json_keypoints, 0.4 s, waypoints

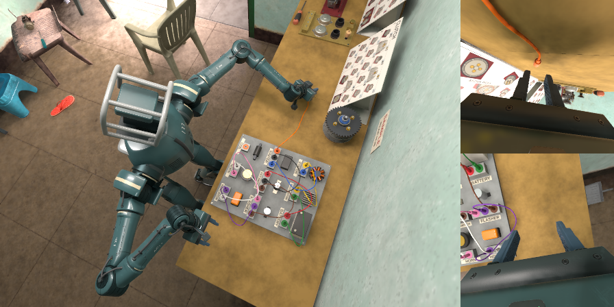R 364 -255 171, 42 -1 -91, -1 -100 1, 70. L 527 603 39, 37 72 -58, -89 45 -1, 28. Base. Camera 555 -267 1231, -22 30 -93, 91 39 -9
{"right": {"points": [313.8, -252.8, 280.3, 364.7, -209.4, 170.9, 363.6, -299.7, 171.9]}, "left": {"points": [482.8, 515.9, 109.0, 506.2, 613.4, 38.9, 548.6, 591.8, 39.1]}, "base": [0.0, 0.0, 0.000]}

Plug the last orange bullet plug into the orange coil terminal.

{"right": {"points": [314.4, -252.7, 281.0, 365.3, -209.4, 171.6, 364.2, -299.7, 172.6]}, "left": {"points": [485.8, 515.5, 83.1, 511.4, 612.9, 13.6, 553.3, 590.5, 14.0]}, "base": [0.0, 0.1, 0.000]}
